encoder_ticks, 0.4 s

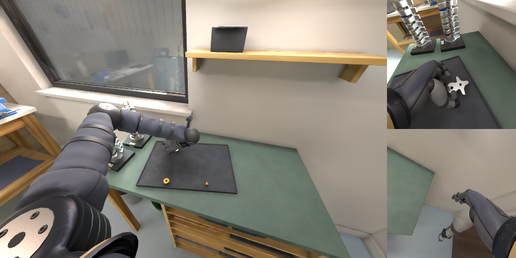R joints -13 121 20 110 100 -52 36, 515 -359 279, 0 0 -100, 100 0 0, 96, tips 15 -12 123, 21 106 124, 4 106 125, -13 107 122, -28 104 102. L joints 94 51 -117 102 -123 100 0, 531 403 41, 41 20 -89, 44 -90 0, 26, tips 16 -19 106, 17 -75 108, 7 -44 74, -10 -40 66, -22 -39 60. Torso joints 648. Base. Head 30 36. Camera 125 44 554, 69 41 -59, 51 -86 0
1899,3430,2277,3302,3181,1456,2457,96,15,-12,123,21,106,124,4,106,125,-13,107,122,-28,104,102,3120,2632,714,3212,653,3183,2049,26,16,-19,106,17,-75,108,7,-44,74,-10,-40,66,-22,-39,60,648,0,0,2048,2394,2461

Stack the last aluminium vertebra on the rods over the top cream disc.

1898,3431,2277,3301,3181,1456,2457,96,15,-12,123,21,106,124,4,106,125,-13,107,122,-28,104,102,3101,2627,708,3202,640,3166,2054,26,16,-19,106,17,-75,108,7,-44,74,-10,-40,66,-21,-39,59,648,0,0,2048,2393,2461
